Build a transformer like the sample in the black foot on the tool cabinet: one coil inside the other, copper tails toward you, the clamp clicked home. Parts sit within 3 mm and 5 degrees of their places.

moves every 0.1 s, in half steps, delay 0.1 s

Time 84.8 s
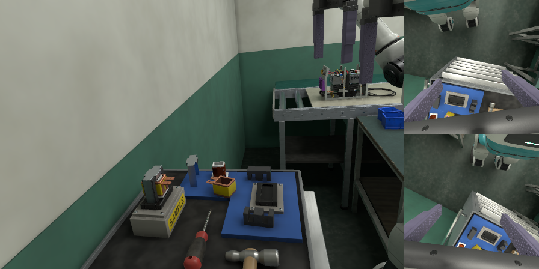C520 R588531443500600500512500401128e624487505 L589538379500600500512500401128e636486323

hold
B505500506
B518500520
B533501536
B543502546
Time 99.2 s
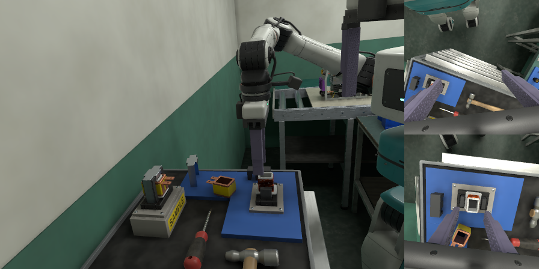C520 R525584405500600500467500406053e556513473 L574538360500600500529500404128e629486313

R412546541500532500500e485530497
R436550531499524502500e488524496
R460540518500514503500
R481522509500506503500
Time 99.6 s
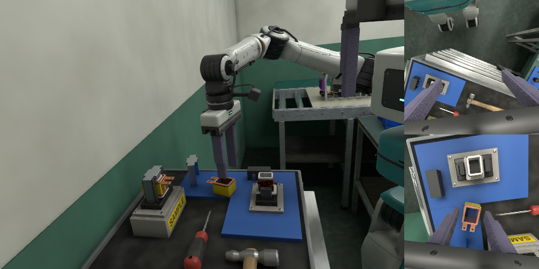C520 R508592413501600500448500415053e554519472 L573538360500600500529500404128e629486313

R494508501
hold
hold
R500516500
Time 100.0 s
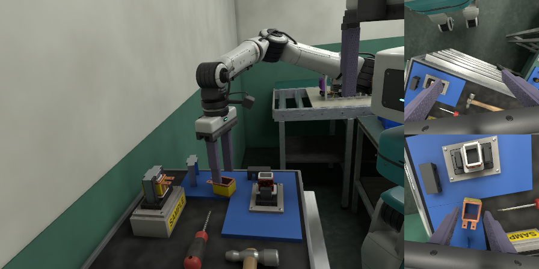C520 R507594414500600500447500415053e553519472 L574538360500600500529500404128e629486313

R500532500
R502530501
R500520500500500500481
R500512500
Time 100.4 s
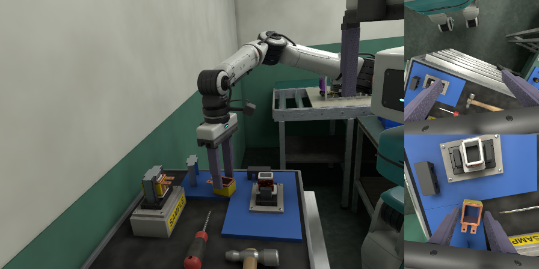C520 R507600414500600500447500415053e552522473 L573538360500600500529500404128e629486313

hold
hold
R500500500
hold
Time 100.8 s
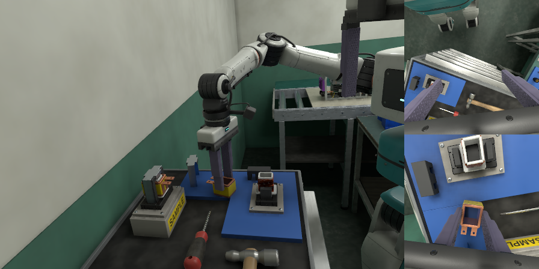C520 R507601414500600500447500415041e552522473 L573538360500600500529500404128e629486313

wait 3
R503484500500516500500
R507468497500536500500
R513456492500556500500
R520454489500574500500
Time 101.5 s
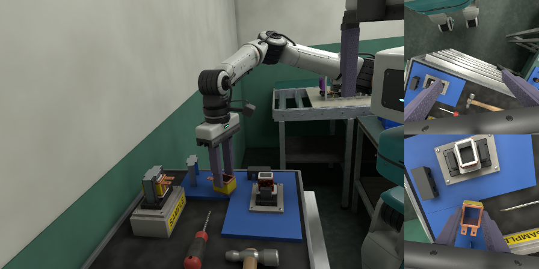C520 R508596413500600500432500427041e554519472 L573538360500600500529500404128e629486313

R524454487500582500500e518460495
R528458488498582499500e519458494
R529460486500582500500e521462495
R530464485500582500500e520464492
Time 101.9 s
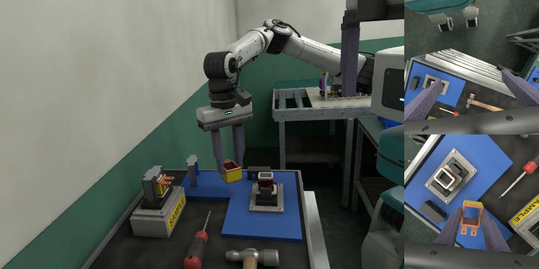C520 R513587411500600500402500480041e558510471 L573538360500600500529500404128e629486313

R530466485500584500500
R532470486500584500500e516478499
R532472486500582500500e513484499
R532474486498582499500e518476495
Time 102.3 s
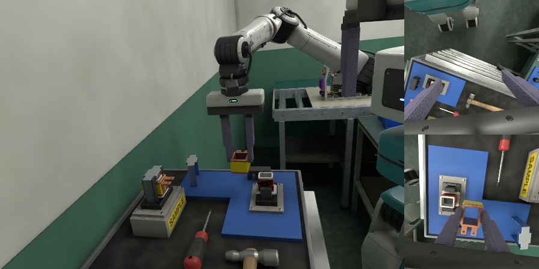C520 R520580408500600500410500543041e562504470 L573538360500600500529500404128e629486313

R530478485498584499500e516476494
R530484485500584500500e512484496
R529490486500584500500e513482495
R528498488500582500500e511486495
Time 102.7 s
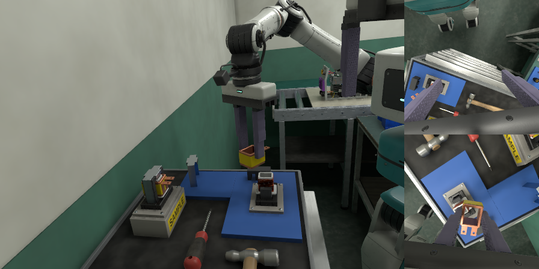C520 R527576404500600499453500588041e565500469 L573538360500600500529500404128e629486313

R525508488500580500500e505492496
R521518491500576500500e505494493
R513524495500560500500e498502496
R505524496500542500500e492512501
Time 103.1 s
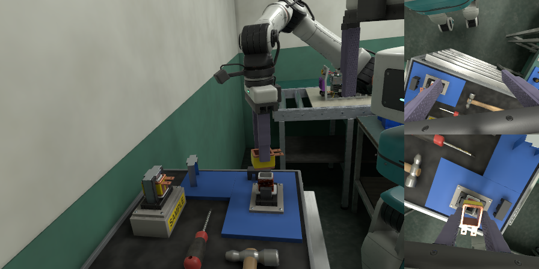C520 R532578402499600500510500600041e566498468 L573538360500600500529500404128e629486313

R501516498498522499500e492510501
Re496504502
R502498501500500500500
hold
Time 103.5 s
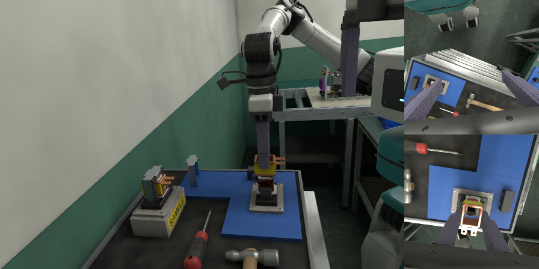C520 R533581402500600499524501597041e565500469 L573538360500600500529500404128e629486313

hold
hold
R500506500
R500512500
R500516500
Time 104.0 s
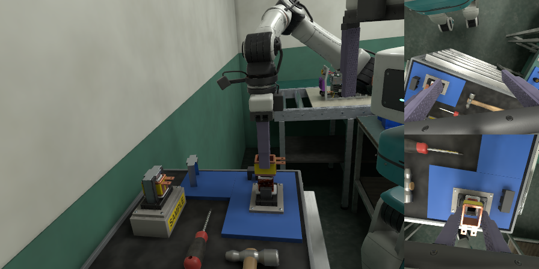C520 R533582402499600500524500597041e565500469 L574538360500600500529500404128e629486313

R500518500
R500526500
R500532500
R500534500
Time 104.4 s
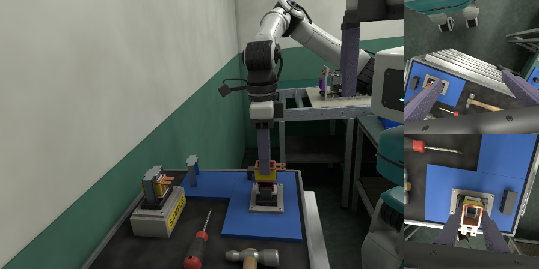C520 R533587402500600500524500597041e563502468 L574538360500600500529500404128e629486313

R500532500e487516501
R500522500e485520504
R500512500e489516505
Re496508502
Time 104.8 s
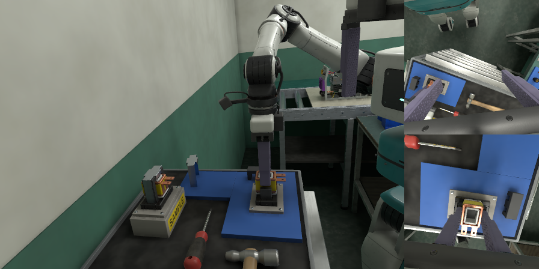C520 R533593402500600500524500597041e560505469 L573538360500600500529500404128e629486313

hold
hold
hold
R500502500502500501510
R500500500
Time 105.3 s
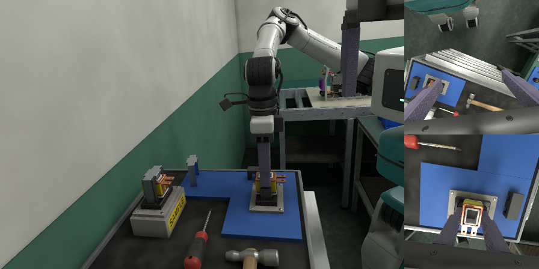C520 R533593402499600500524500597041e560506469 L574538360500600500529500404128e629486313

hold
hold
R500498500
R500492500500500500526
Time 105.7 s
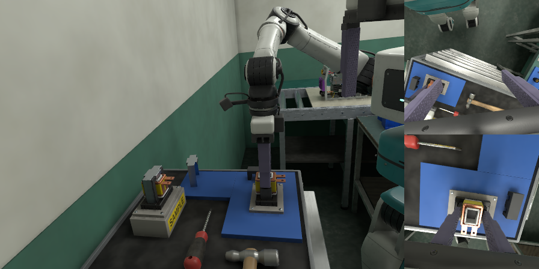C520 R533593402499600500524500597051e561506469 L573538360500600500529500404128e629486313

R499466502500494500500
R501440506500482500500
R501430520500454500500
R501436537500428500500
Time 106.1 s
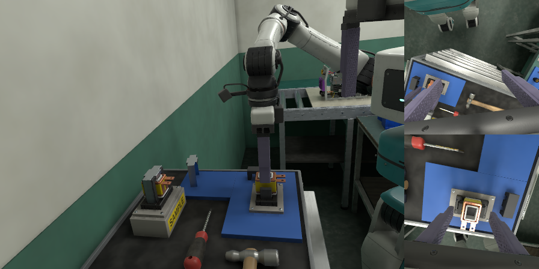C520 R533584403499600500513500599077e562503472 L574538360500600500529500404128e629486313

R500466552501416498500
R500502559501412498500
R499532560501410498500
R502546560501410498500e498536558
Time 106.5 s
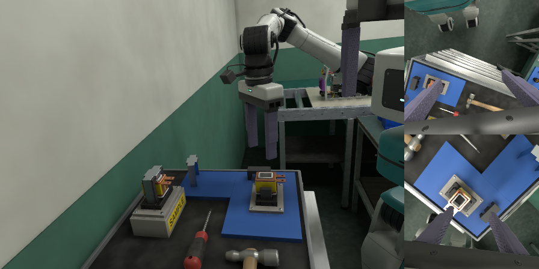C520 R533579414499600499450500587077e562509485 L574538360500600500529500404128e629486313

R501558557501412498500
R501562550500416500500
R500552534500434500500
R500536517500454500500
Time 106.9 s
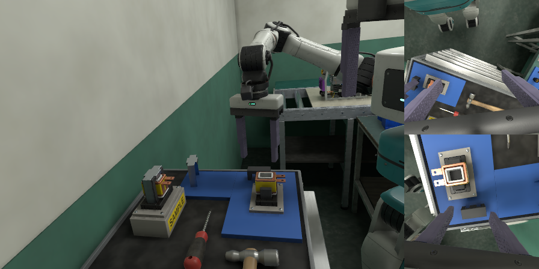C520 R533592426500600499408500539077e562518496 L573538360500600500529500404128e629486313

R501520506503476500500
hold
R500500500500500500500
hold
